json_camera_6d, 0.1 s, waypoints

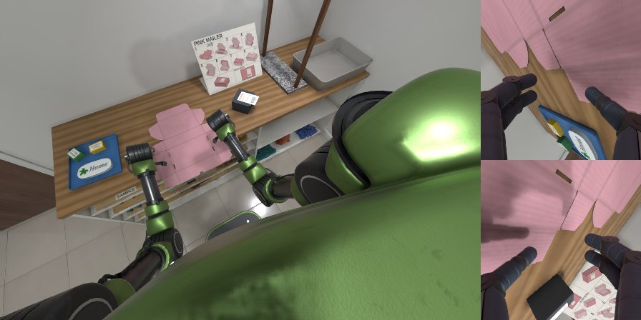R -116 -177 894, -34 -24 91, -74 -54 -42, 59, tips 0 -39 146, 12 37 147, -12 37 147. L -457 -9 814, -33 -24 91, -14 97 20, 59, tips 0 39 146, 12 -37 146, -12 -37 146. Base. Camera 1593, 0 -43 -90
{"right": {"position": [-0.116, -0.177, 0.894], "rotation": [-0.588, 0.809, -0.001, -0.736, -0.535, -0.415], "gripper": 0.059, "thumb": [0.000, -0.039, 0.146], "index": [0.012, 0.037, 0.147], "middle": [-0.012, 0.037, 0.147]}, "left": {"position": [-0.457, -0.009, 0.814], "rotation": [0.932, 0.060, 0.358, -0.141, 0.969, 0.203], "gripper": 0.059, "thumb": [0.000, 0.039, 0.146], "index": [0.012, -0.037, 0.146], "middle": [-0.012, -0.037, 0.146]}, "base": [0.000, 0.000, 0.000]}

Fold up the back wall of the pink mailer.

{"right": {"position": [-0.118, -0.087, 0.845], "rotation": [-0.728, 0.676, 0.114, -0.598, -0.545, -0.588], "gripper": 0.045, "thumb": [0.000, -0.031, 0.145], "index": [0.012, 0.030, 0.147], "middle": [-0.012, 0.030, 0.147]}, "left": {"position": [-0.481, -0.044, 0.823], "rotation": [0.970, 0.182, 0.161, -0.227, 0.917, 0.329], "gripper": 0.043, "thumb": [0.000, 0.026, 0.143], "index": [0.012, -0.027, 0.146], "middle": [-0.012, -0.027, 0.146]}, "base": [0.000, 0.000, 0.000]}
